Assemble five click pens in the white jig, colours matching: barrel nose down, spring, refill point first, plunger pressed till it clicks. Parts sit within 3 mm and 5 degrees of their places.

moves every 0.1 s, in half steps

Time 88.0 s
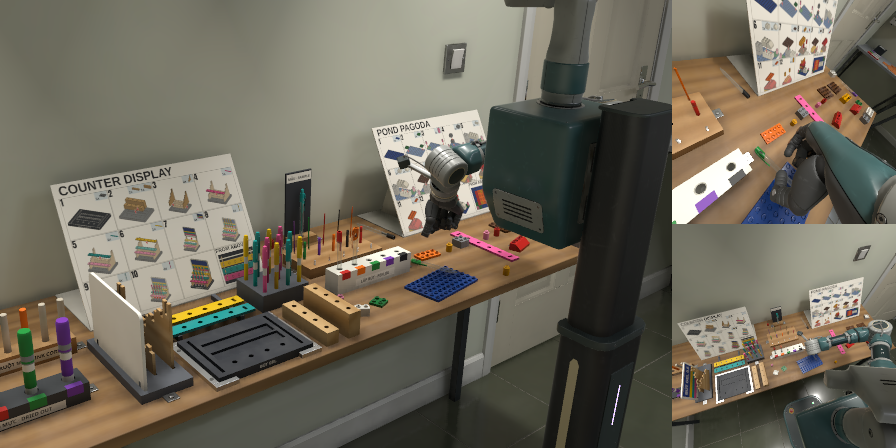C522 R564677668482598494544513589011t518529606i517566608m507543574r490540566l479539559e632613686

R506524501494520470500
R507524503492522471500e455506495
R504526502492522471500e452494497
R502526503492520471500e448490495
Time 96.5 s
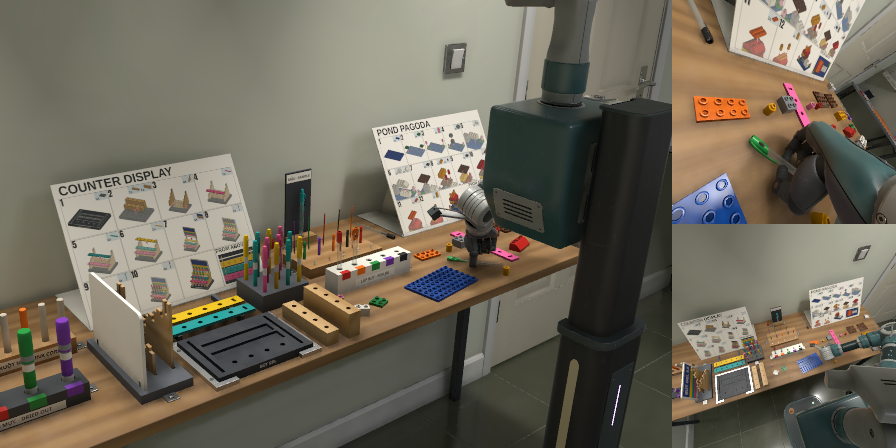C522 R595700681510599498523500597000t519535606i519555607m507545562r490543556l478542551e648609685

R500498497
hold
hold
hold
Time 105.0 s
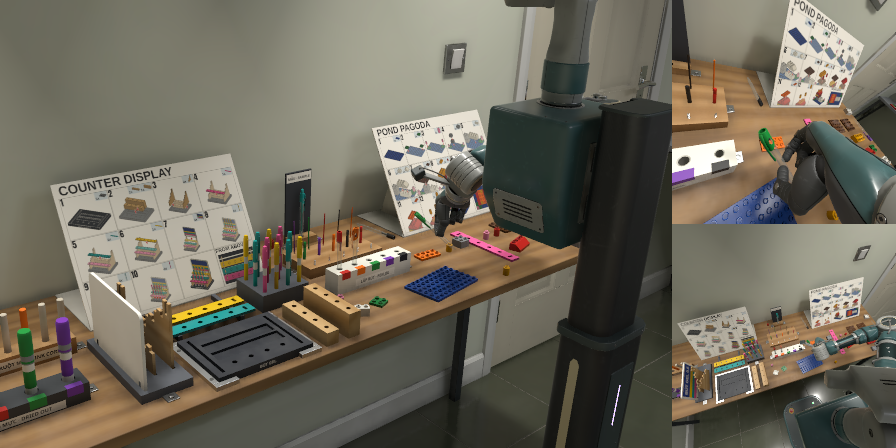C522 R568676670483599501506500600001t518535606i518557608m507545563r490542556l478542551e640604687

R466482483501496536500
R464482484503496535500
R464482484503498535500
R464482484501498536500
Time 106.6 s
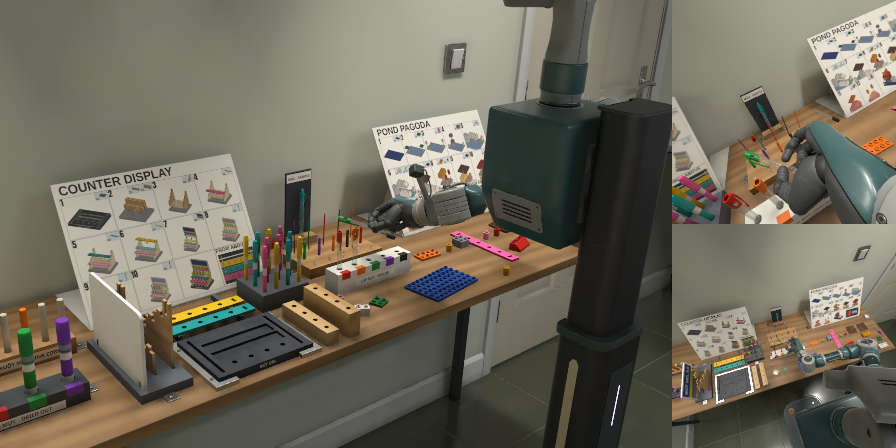C522 R526667655417555501501501600000t517535607i519556607m507545563r490543556l478542551e633640674

Rt500506497i500496499l500500499
R500500497t500504497i500498499
Rm500500501l501500500
R499496496r500500501l501500501
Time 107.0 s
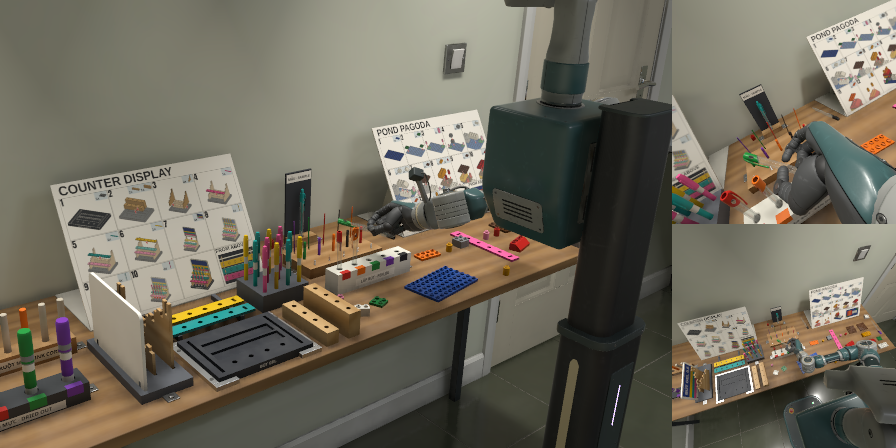C522 R526668655417555501501500600000t517535606i519556607m507545563r490543556l478542551e634640673

R500482497t501504498
R500466497
R502458499
R506460501
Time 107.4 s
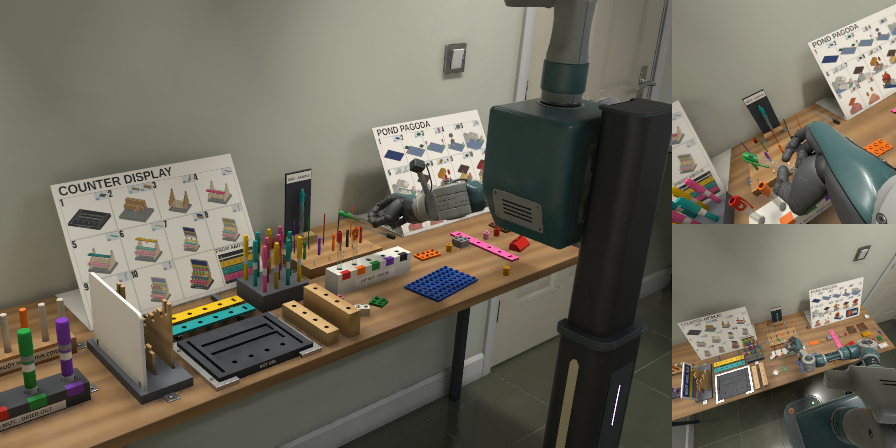C522 R526662655417555501501501600000t517535606i519556607m507545564r490543557l478542552e633639674

R531478513500500497500e533474516
R560500526500498493500e570464516
R579514535497494482500e592450516
R583520537498490472500e592438513
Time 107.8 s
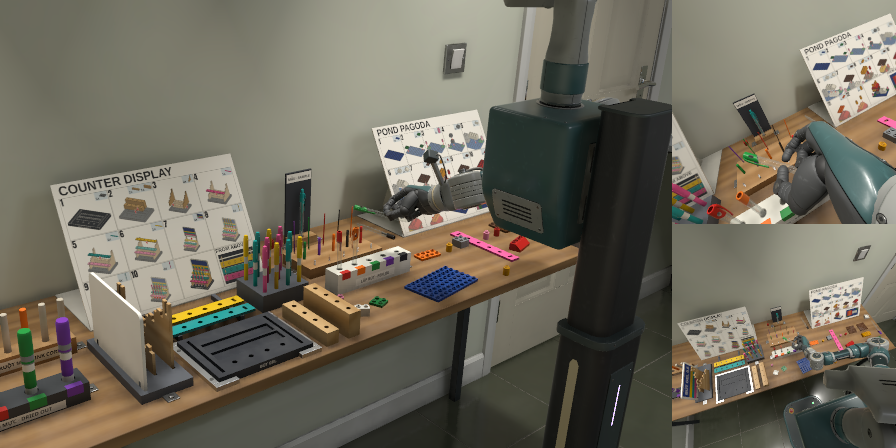C522 R537661660421561498499501600000t518535606i519556607m507545564r490543557l478542552e646632677

R579522535497486468500e587432509
R574524531496484466500e583434503
R570522529495480469500e577434495
R566522532496478471500e574436490
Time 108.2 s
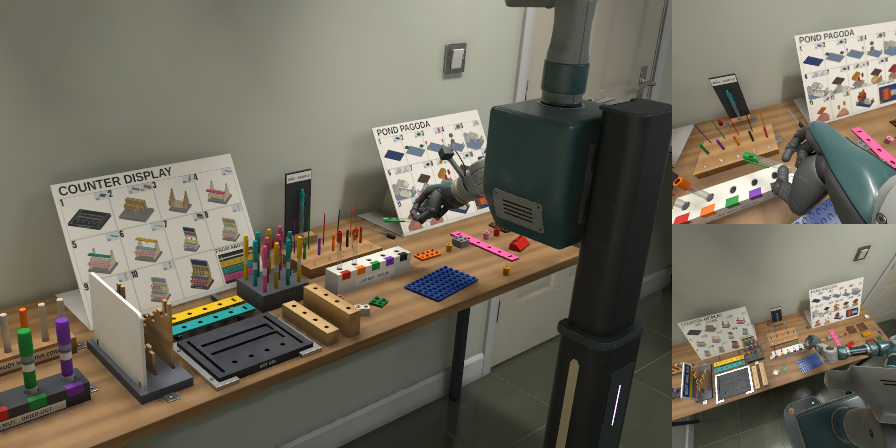C522 R555667667438577488488506599000t518535606i519557607m507545564r490543557l478542552e663617678

R566522532496476471500e566444483
R565520530496474473500e561446479
R564520528499472478500
R565522530503470480500
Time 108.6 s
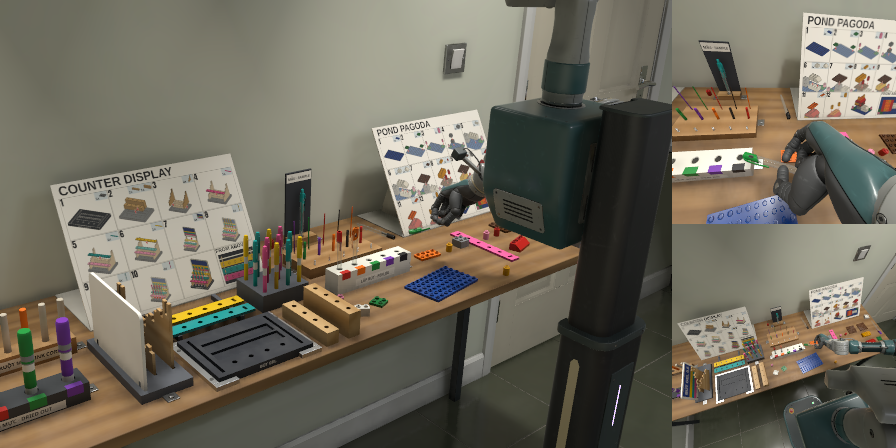C522 R570672674457587476471512595000t518535606i519557607m507545564r490543557l478542552e677606674

R565524530509470481500
R565524530512470482500
R567526529516470484500i500496498m500500501
R571528531520472486500i500497499
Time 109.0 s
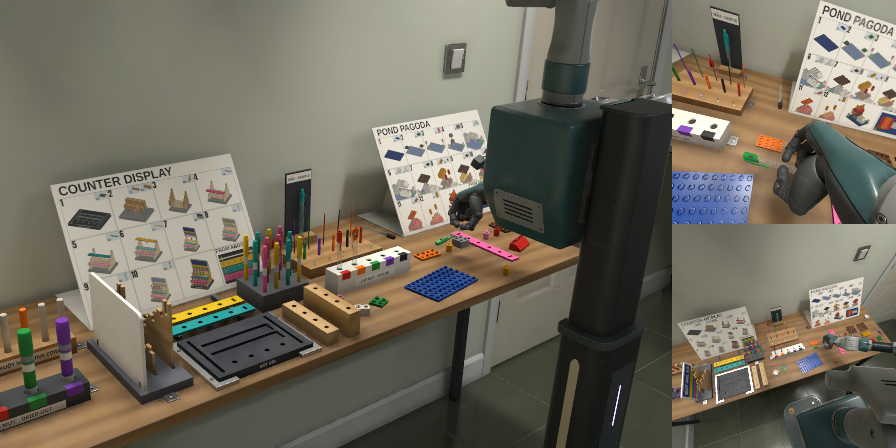C522 R585678680474593475451510587000t518535606i519556607m507545564r490543557l478542552e686600668

R575530533524474488500
R577534533524476488500t500505498i501496498m500500499
R576534532519484492500t500506497i501494497r500500499
R568534528513492494500t500507497
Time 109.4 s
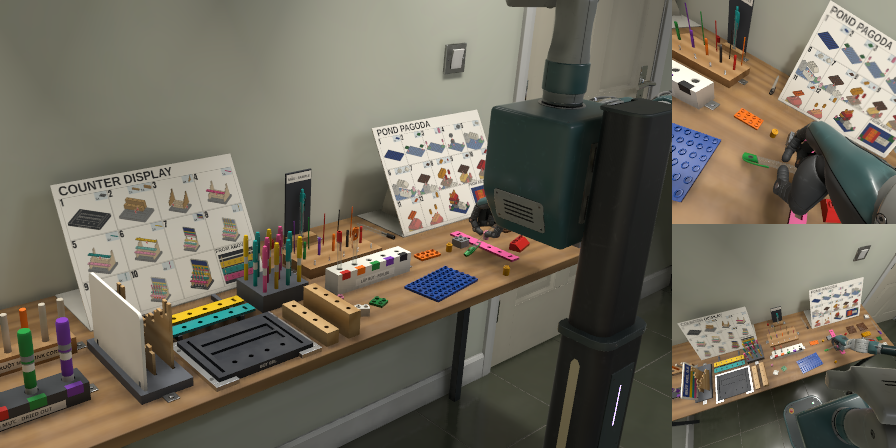C522 R601686689485598487438501578000t517536606i519557608m507545564r490543557l478542552e694595661

R543534516t501508496i501493496l500500499
R519532506t501505497i501495497m500500499
R504530499500500500500t501503498i501497498
R499530498m500500501l500500501
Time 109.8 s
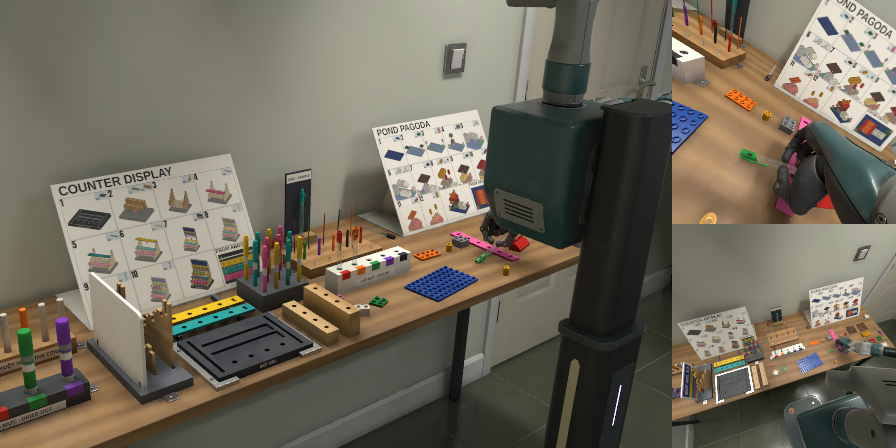C522 R608693691486598489437500578000t517535606i519556607m507545563r490543556l478542551e694596661

R498528497r500500501
R500526497t500504498
R500514497
hold
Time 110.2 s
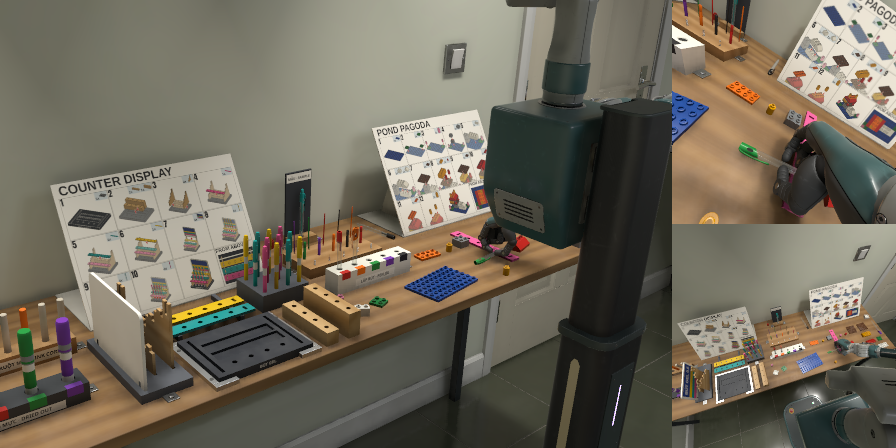C522 R608698691486598489437500577000t517535606i519556607m507545564r490543557l478542552e692598663

hold
R499500498
hold
R499504498
R499498498t500505498i500496499
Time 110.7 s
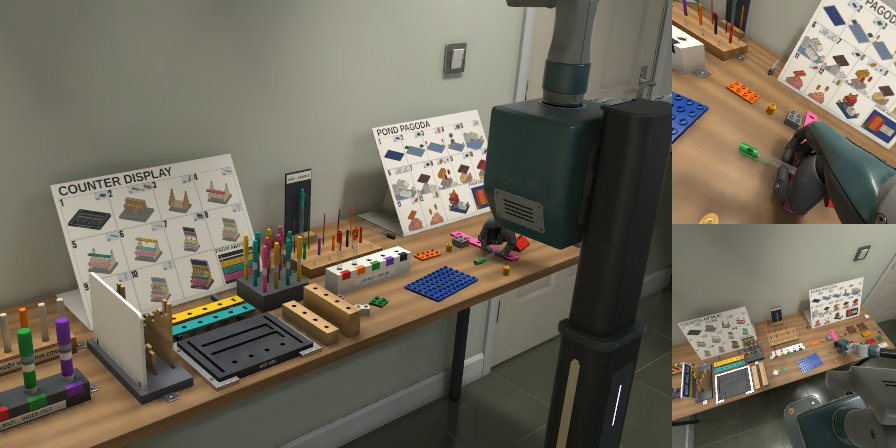C522 R608698691486598489437500578000t517535606i519557607m507545564r490543557l478542552e692598663

Rm500500499r500500499
Rl501500499
R500500497i501495497
hold
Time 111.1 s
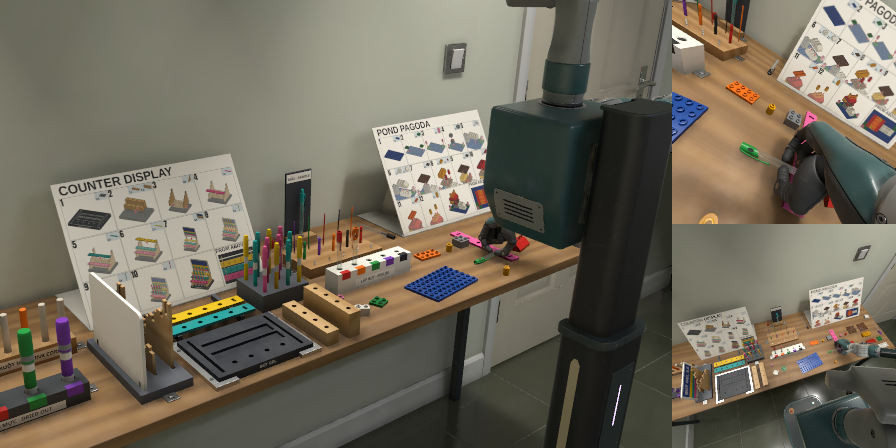C522 R608698691486598489437500578000t517536607i518557608m507545563r490543556l478542551e692598663

hold
Rt500503499i500498499
Rt500501500i500500501
Rt500499500i500501500
Rt500498500i500502500
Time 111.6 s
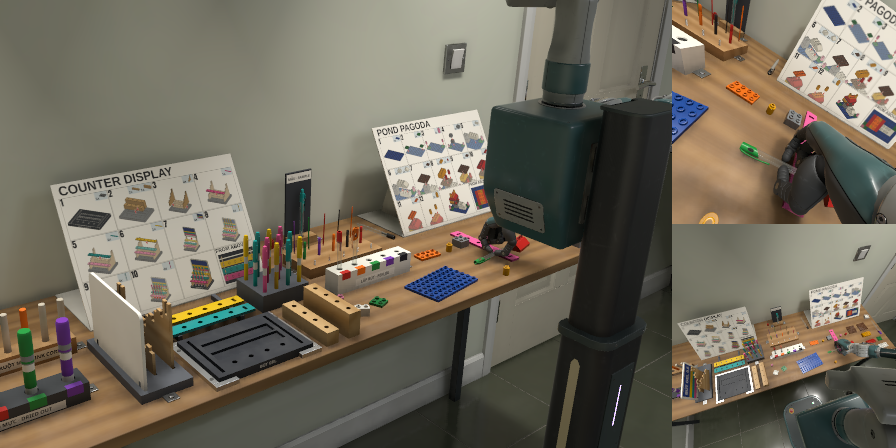C522 R608698691486598489437500578000t517535607i518557608m507545563r490542556l478542551e692598663

Rt500497500i500503500
Rt500493500i499508500m500499505r500498503l500499501
Rt500495500m500500506r500498506l500498505
Rm500500506r500500505l500499504
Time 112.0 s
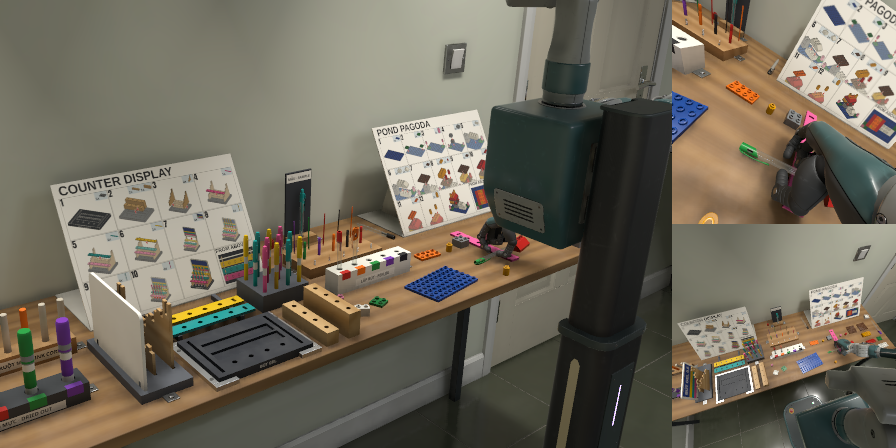C522 R608698691486598489437500578010t517529607i518564608m507544567r490541559l478540553e692598663

Ri500501500m500500506r500500503l500499503
Rr500500502l500500502
R499488498m500499503r500500502
R499472498r500500502l500500502
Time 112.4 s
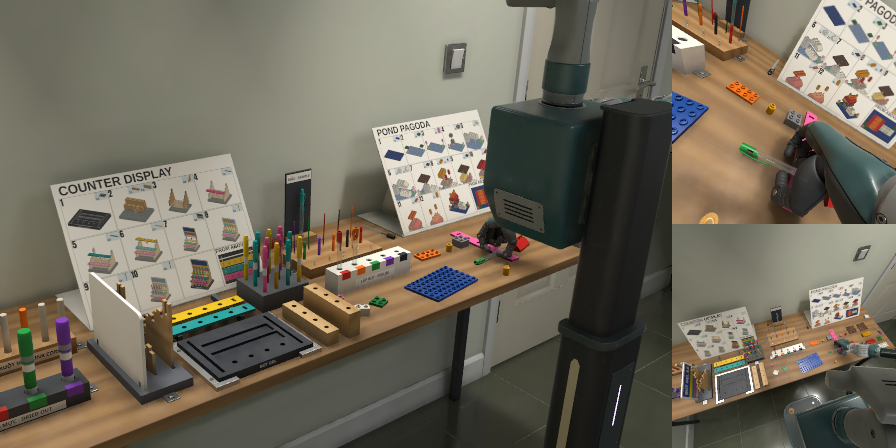C522 R608697691486598489437500577011t517529607i518565608m507544573r490541563l478540556e692598662

R500470497504500495500r500500502
R498482494511498488500l500500502
R497494495516498481500r500500502
R495500496520500476500r500499501l501500501
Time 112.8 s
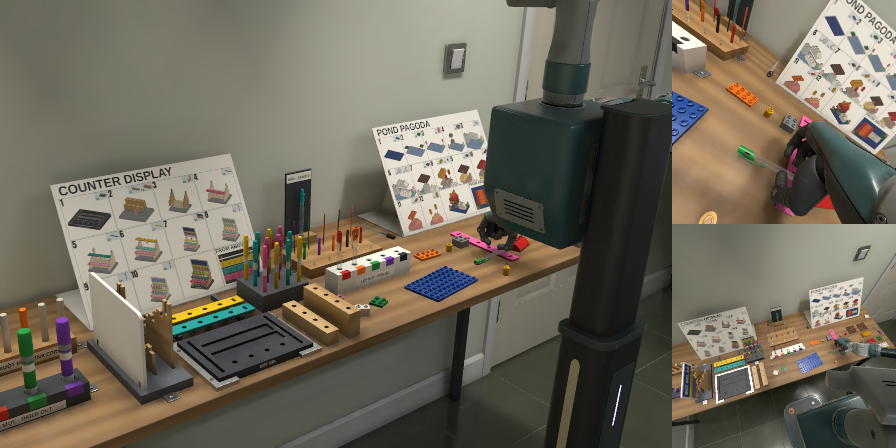C522 R608693691495600496436500577011t517529607i518565608m507543574r490541565l478540559e693597662

R495500496522500472500l501499501
R497500495524500471500
R497500495525500473500
R497500495525500473500
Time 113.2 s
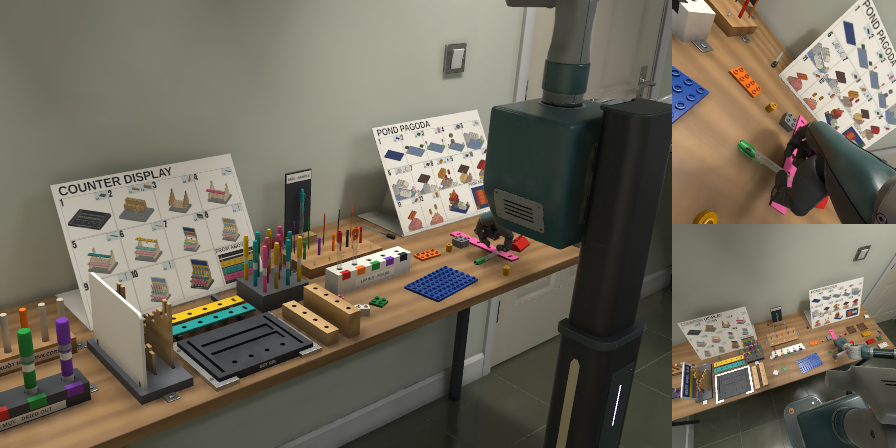C522 R608694692515598513436500577011t517529607i518565608m507543574r490540566l479539560e687602666

R497500495524500471500
R497500495524500471500
R497500495524500471500
R497500495524500471500
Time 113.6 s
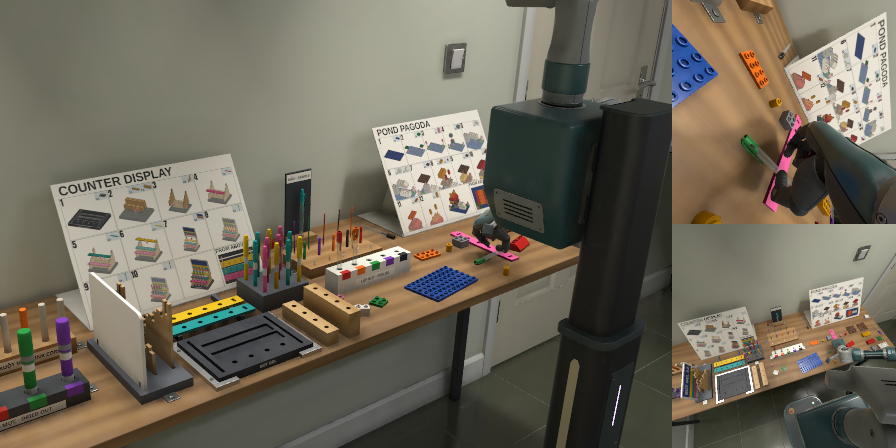C522 R608693692535589530435500576011t517529607i518565608m507543574r490540566l479539560e679610671

R498502497520500476500e461528518
R499502496515500482500
R500498497510500490500
hold
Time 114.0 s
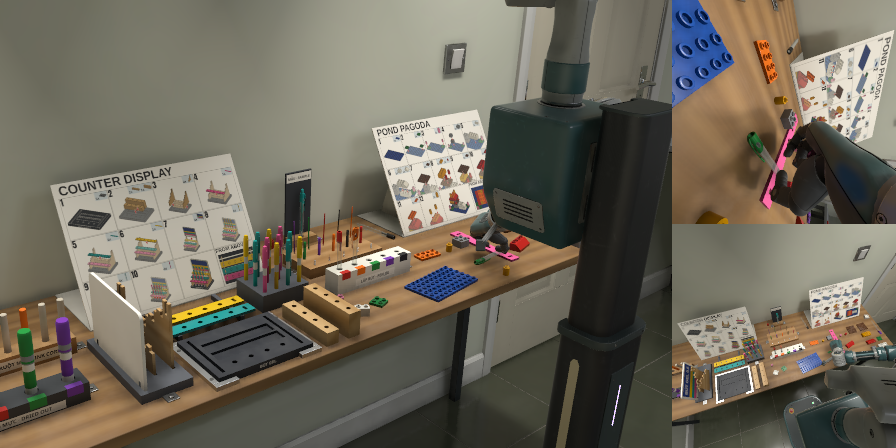C522 R608693692546579540435500576011t517529607i518565608m507543574r490540566l479539560e673615674

hold
R498500497
hold
R500502497
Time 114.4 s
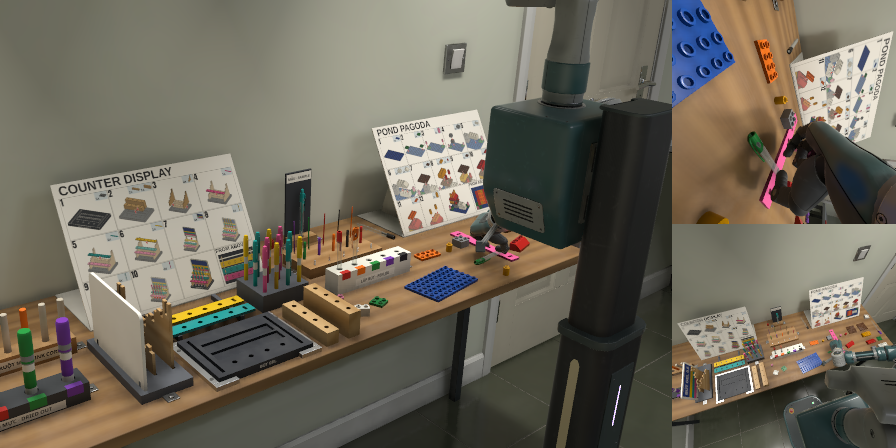C522 R608693692547579540435500576011t517529607i518565608m507543574r490540566l479539560e672615674

R502506496499500498500
R502510496
R500510497
R502510499
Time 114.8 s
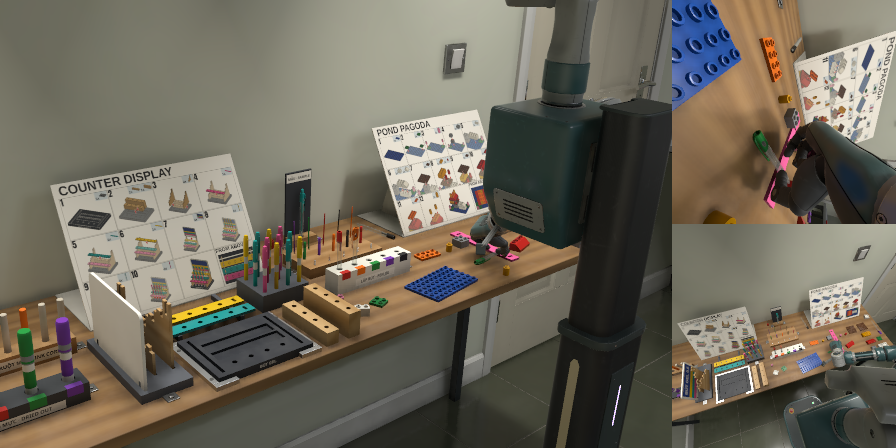C522 R609695692547579539435501576011t517529607i518565608m507543574r490540566l479539560e672616674

R500510497
R499508498
R499508498
R500510497
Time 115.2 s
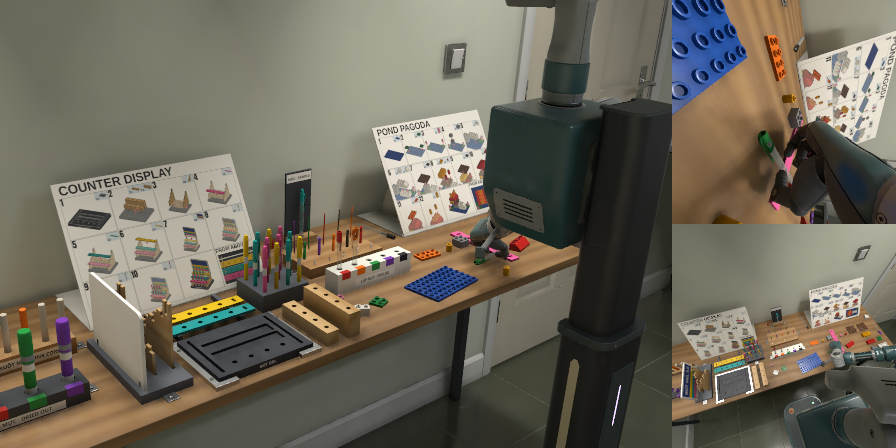C522 R609698692547579540435501576011t517529607i518565608m507543574r490540566l479539560e671617674

R500510497
R500508497
R499508498
R499510498
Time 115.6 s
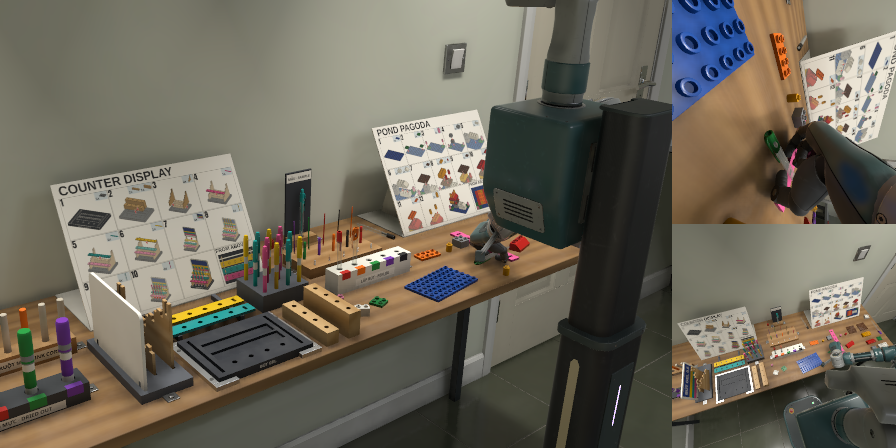C522 R609699692547579540435500576010t517529606i518565608m507543574r490540566l479539560e671618674

R500498497t501500500
hold
hold
hold
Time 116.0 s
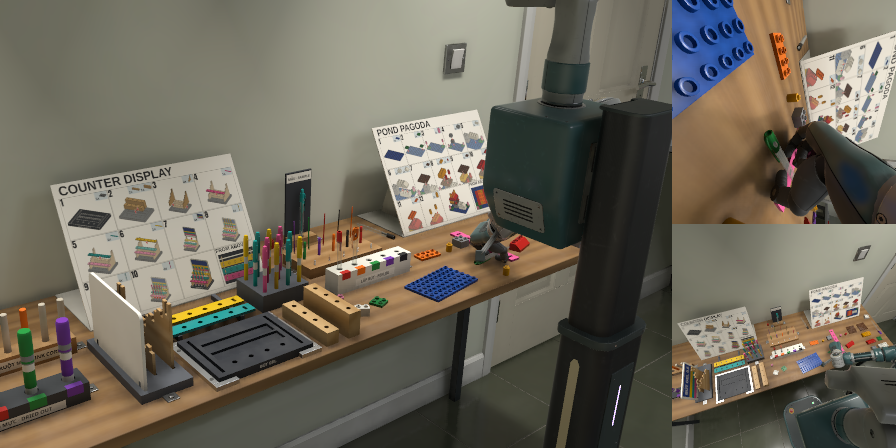C522 R609699692547579540435500576010t518529606i518565608m507543574r490540566l479539560e671618674

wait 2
Rt500503500i500497500
R499500498t500505500i500495500
R500502497
R502504499i501495500
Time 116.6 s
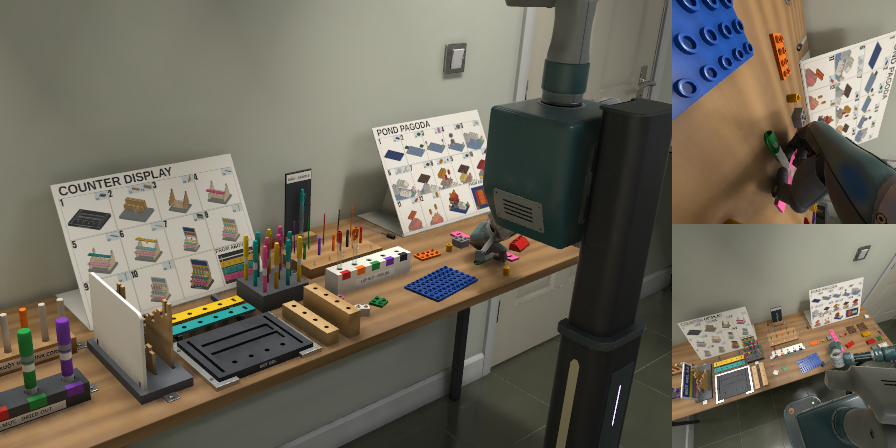C522 R609699692547579540435500576004t517533606i518561608m507543574r490540566l479539560e671618674

R504506499t500502500i501495500
Ri501495500
R502504496t500502500i500498500
Rt500500499i500498499
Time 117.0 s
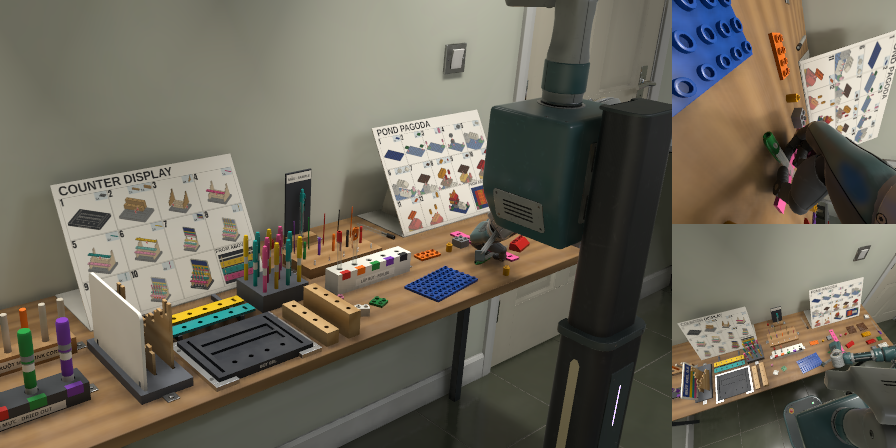C522 R609699693547579540435500576001t517535606i518558608m507543574r490540566l479539560e671618674

R502506496t501503497i501495497m500500497r500500497l500500498
Rt501506496i501493496l501500497
R502504496m500500497r500500497
Rt501506498i501494498m500500497r500500497l501501497
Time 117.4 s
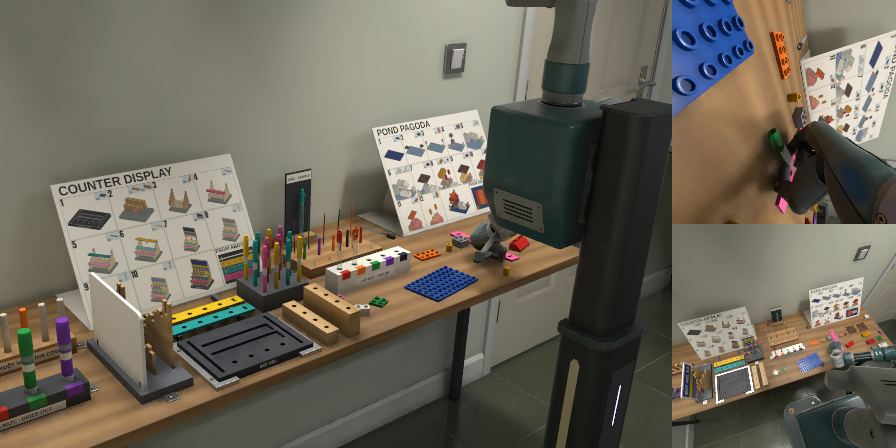C522 R609700693547579540435500576000t518538603i519554605m507543570r490540563l479539557e671618674

R503502498t501504499i501495499m500500497r500500497
R503504498m500500497r500500497l500500498
Rt500504499i500495499m500500497r500500497l500500498
Rt500505498i500495499m500500497l500500498
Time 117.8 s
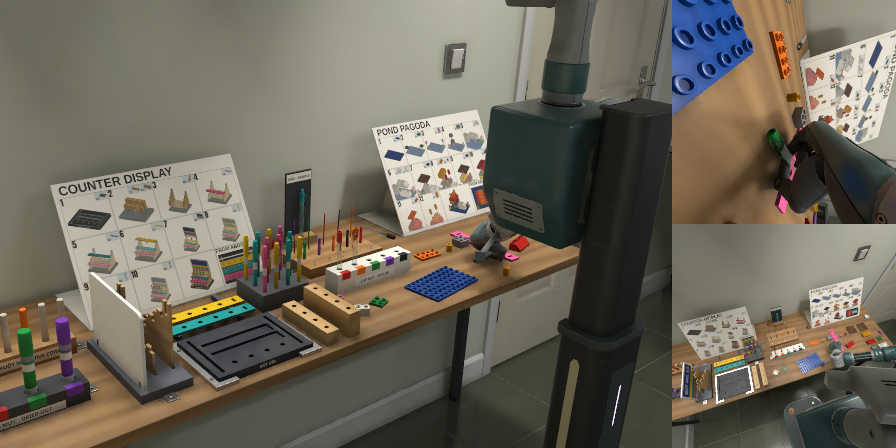C522 R609700693547579540435500576000t518540604i520552605m507543566r491540559l479540554e671618674

Rm500500497r500501498l500501498
R505506497i501495499m500501498
Rt501505498r499501499l500501499
Rm500501499r499501499l500501499
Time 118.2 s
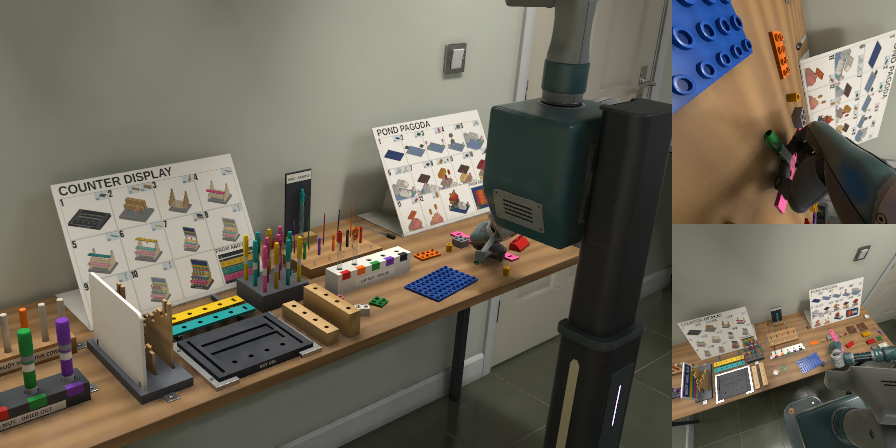C522 R609700693547579540435500576000t518540604i520551605m507544563r490541557l479541552e671618674

hold
Rt500505498r500501499
R504506495t500501499i500499500m500500503r500500501l500500501
R504504495t500494502i499507502m500499506r500500504l501497503
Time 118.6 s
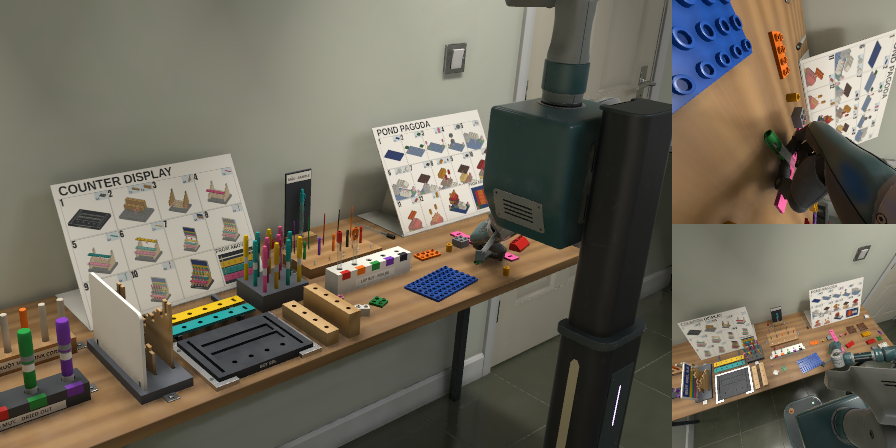C522 R609700693547579540435500576000t518540604i520552605m507545564r490541557l478541552e671618674

R502502496t499490503i498513502m499499510r500499509l500499504
Rt500490503i498514503m499499508r500499507l500499504
R502500499t500490503i498511502m500500505
R500498497t500492502i498507502r500500502l500500502
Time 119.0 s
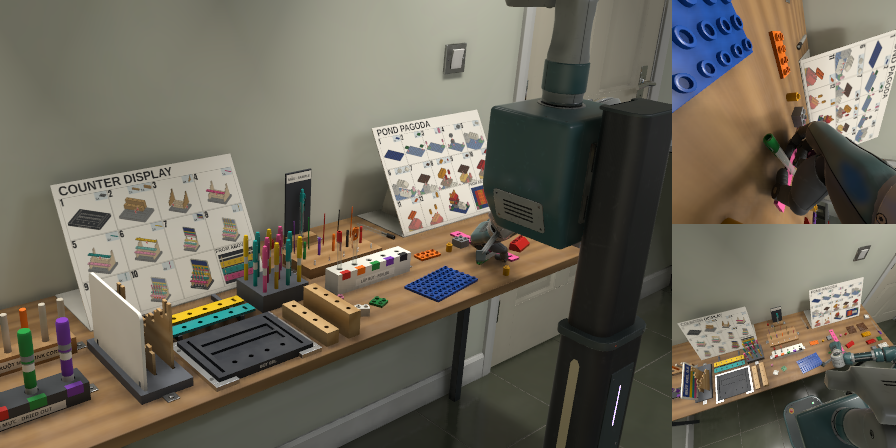C522 R609699693547579540435500576010t517530607i518566608m506543574r490540565l478539557e671618674

R500498497t500494501i498505501
R500498497t501496500i499500500l501500502
Rt501502499i501497499
Rt501507498i501494498m500500497r500500497l501500500
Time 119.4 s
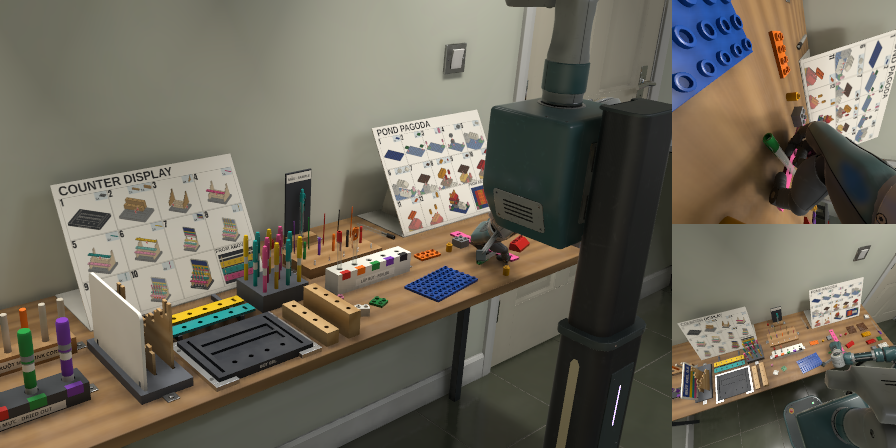C522 R609699693547579539435501576013t518527606i517566608m507544574r490540566l479539559e672617674

Rt500509497i501493497l500500497
Rt500508497i501493497m500500497r500500497
Rt500496501i500501501m500500503r500500502l500500502
R499498498498496501500t500495502i499504502m500500502r500500502l500499503
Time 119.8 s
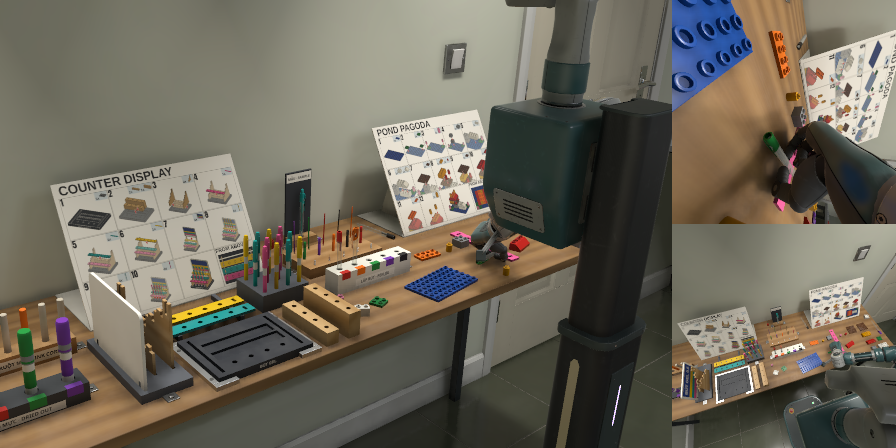C522 R609699693547579539435501576006t518532605i518562606m507543573r490540565l479539558e672617674

R498496497498494501500t500494502i499505502m500500502r500500502l500500502
R498496497500492503500t500498501i500502501m500500501r500500501l500500501
R498496497500492503500
R499498498500492500500
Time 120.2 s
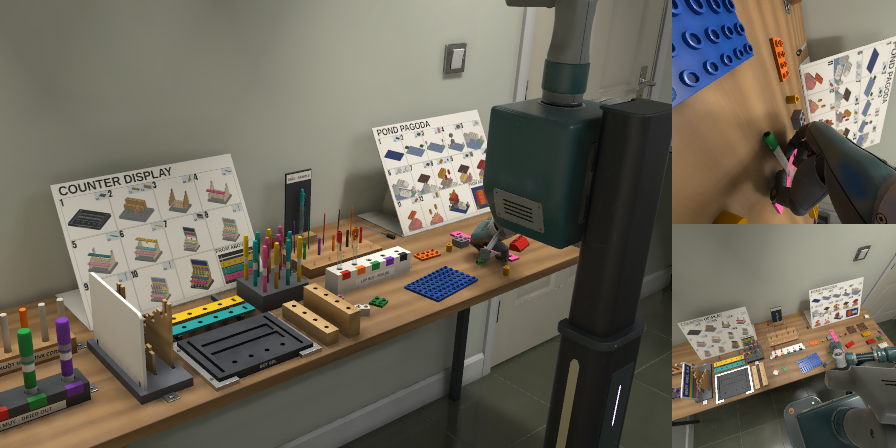C522 R609699692543580541431500572011t518529606i518565608m507543574r490540566l478539559e674616673

R499498498500490500500
R499496498500490503500
R498496497500492503500
R498498497498492501500
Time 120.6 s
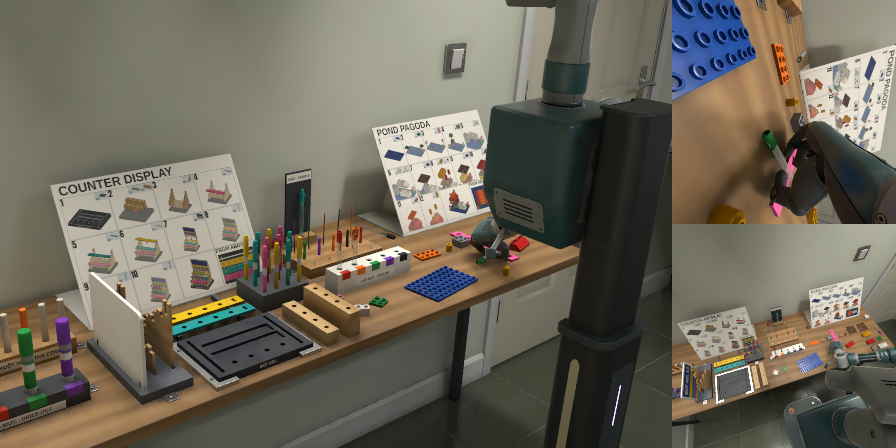C522 R608698692539581544426500567011t518529606i518565608m507543574r490540566l478539559e676614672

R498498497498492501500
hold
R499498498
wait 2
Rt500503500i500497500
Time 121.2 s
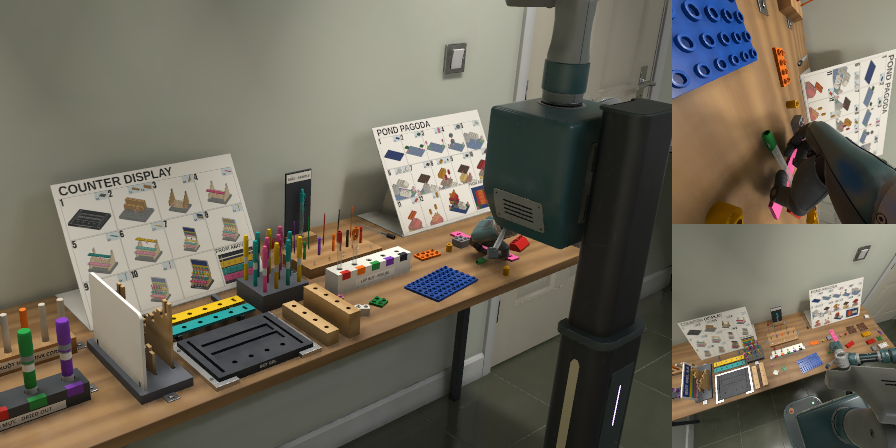C522 R608698693538581544424500565011t518529606i518565608m507543574r490540566l478539559e677613672

Rt500505500i500495500
Ri500495500
Ri501495500
Rt500502500i501495500
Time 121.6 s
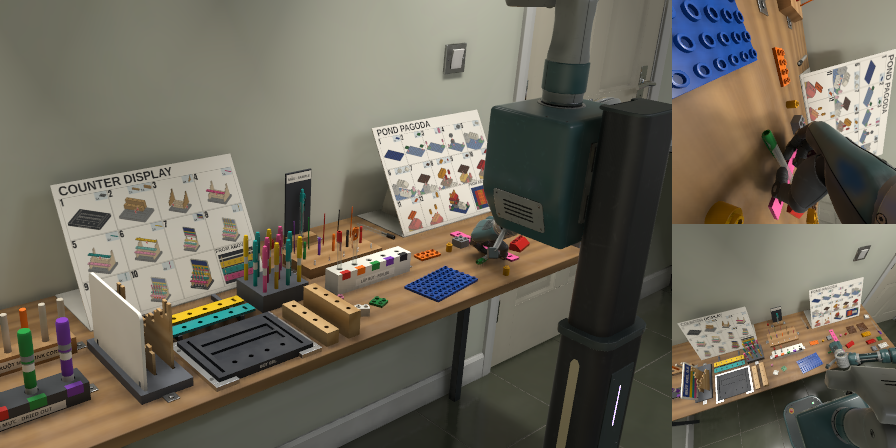C522 R608698693538581544424500565003t518533607i518560608m507543574r490540566l478539559e677613672

Ri501495500
Rt500499500i500499500
Rt500501498i500498498r500500499
Rt501504497i501496497m500500497r500500497l501500498
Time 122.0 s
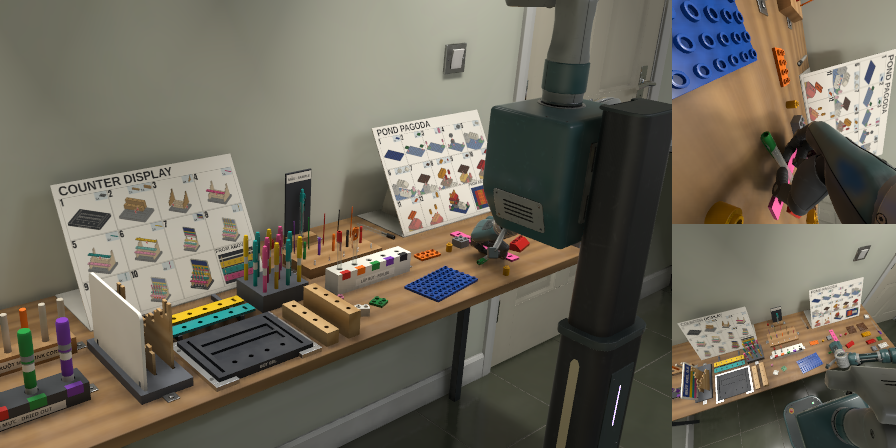C522 R608698693538581544424500565002t517533606i519557608m507543574r490540566l478539559e677613672

Rt501507496i501494496
Rm500500497r500500497l501500497
Rt500505498i500495498m500500497r500500497
Rt500503499i500496499m500500497r500500497l501500498
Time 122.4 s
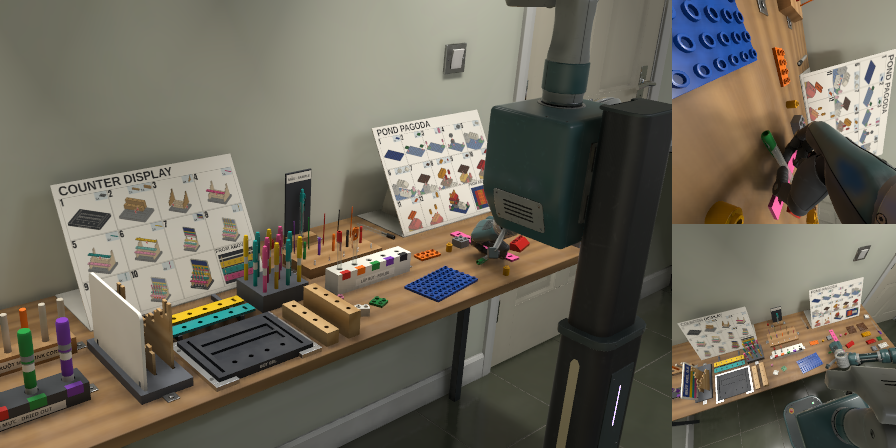C522 R608698693538581544424500565001t518534606i519557608m507543570r490540562l479539556e677613672

Rm500500497r500500497l500500498
Ri501496498m500500497l500500498
Ri500497499
Rt500501500i500499500m500500501r500500501l501500500
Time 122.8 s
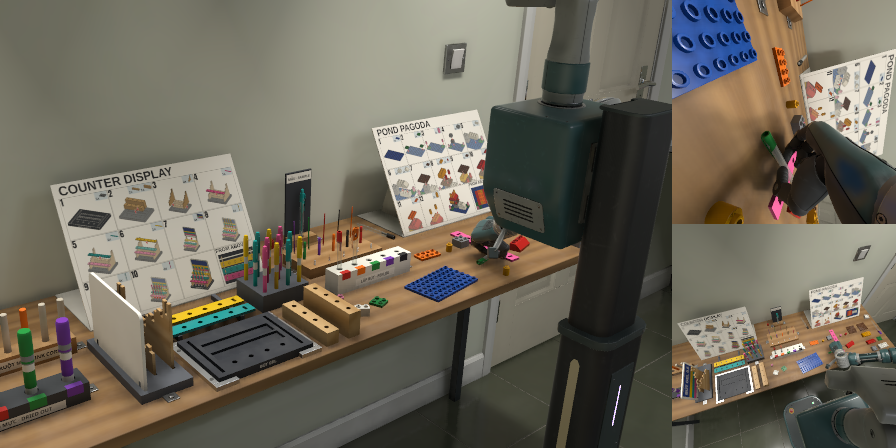C522 R608698693538581544424500565001t518534606i518556608m507544566r490540559l479539554e677613672

Rt500499500i500501500m500500502l500500501
Rt500498500i500502500
Rt500497500i500502500l500500501
Rt500497500i499503500
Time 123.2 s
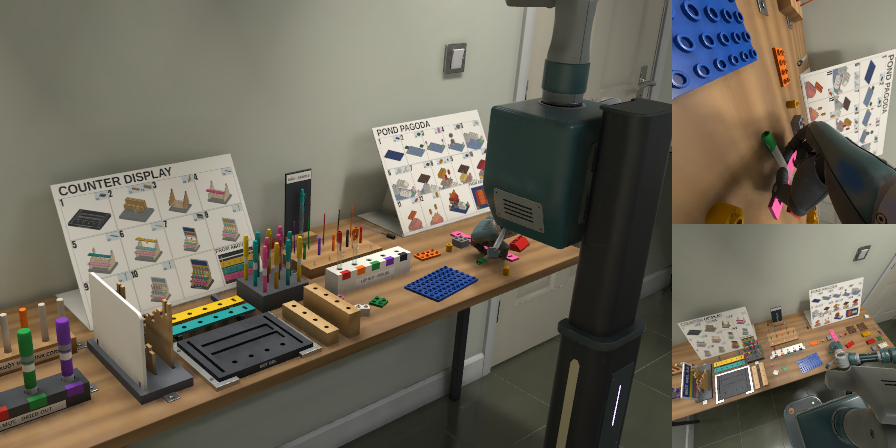C522 R608698693538581544424500565004t517532606i518558608m507544568r491540561l479539555e677613672

Ri499505500m500500502r500500502l500500502
Rm500500504r500500503
Rm500500504r500501503l500500503
R500500497t500501500m499500503r500501503
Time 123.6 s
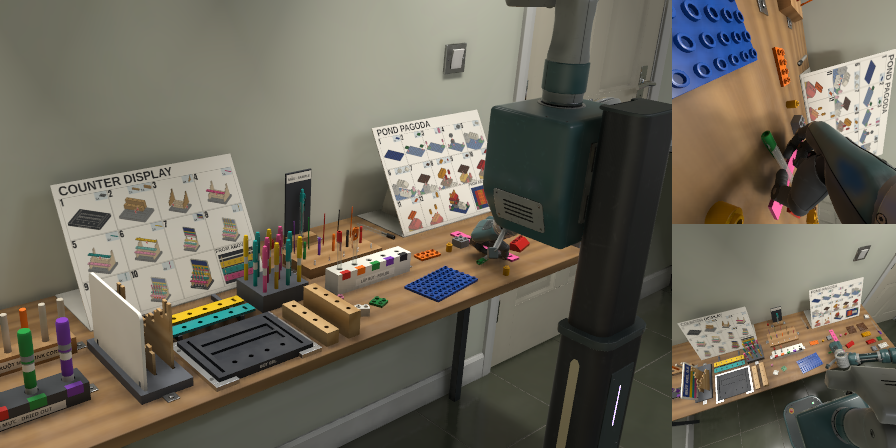C522 R608698693538581544424500565008t517530606i518563608m507543572r491540563l479539557e677613672

Ri500500499m499500502r500500502
R499500498l500500501
R499500498m500500501
Rr499500501
hold
Rt500502500i500497500
Rt500505500i501495500
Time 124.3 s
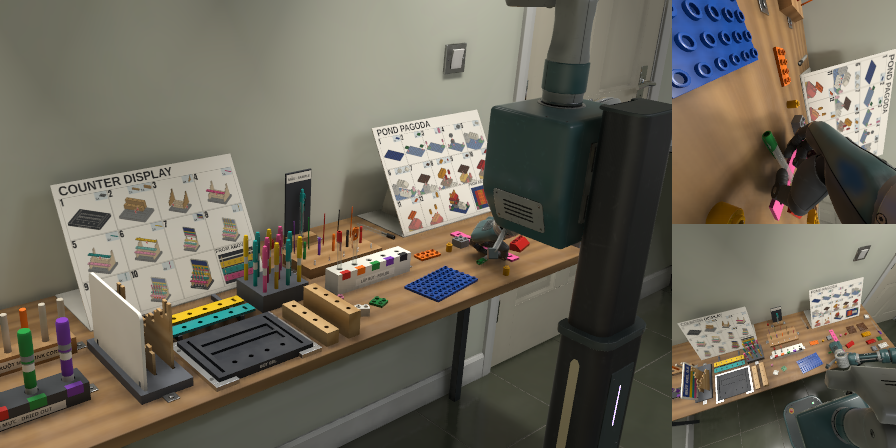C522 R608699693538581544424500565007t518531606i518563608m506543574r490540566l478539559e676614672

hold
Ri501495500
Rt500498500i500499500
Rt500500498i500497498m500500499r500500499
